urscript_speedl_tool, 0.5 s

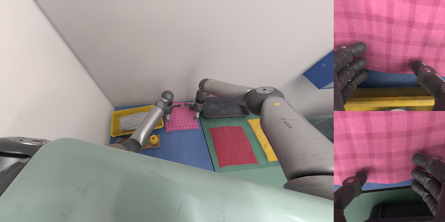R 216 757 440, 0 100 0, -4 0 100, 64, tips 0 -42 145, 23 40 146, 0 40 147, -23 40 147. L 3 757 421, 0 100 0, 9 0 -100, 64, tips 0 41 145, 23 -40 146, 0 -40 147, -23 -40 146. Base. Camera 777, 0 85 52, 100 0 0

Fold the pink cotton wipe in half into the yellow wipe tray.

speedl(in_tool([-0.001, 0.000, 0.008, 0.00, 0.00, 0.00]), a=5) # right
rq_move(135) # right
set_thumb([0.000, 0.007, 0.000]) # right
set_index([0.000, -0.008, -0.001]) # right
set_middle([0.000, -0.007, -0.001]) # right
set_ring([0.000, -0.006, 0.000]) # right
speedl(in_tool([-0.001, 0.000, 0.007, 0.00, 0.00, 0.00]), a=5) # left
rq_move(135) # left
set_thumb([0.000, -0.007, 0.000]) # left
set_index([0.000, 0.008, 0.000]) # left
set_middle([0.000, 0.007, 0.000]) # left
set_ring([0.000, 0.007, 0.000]) # left
set_base([0.000, 0.000, 0.000])
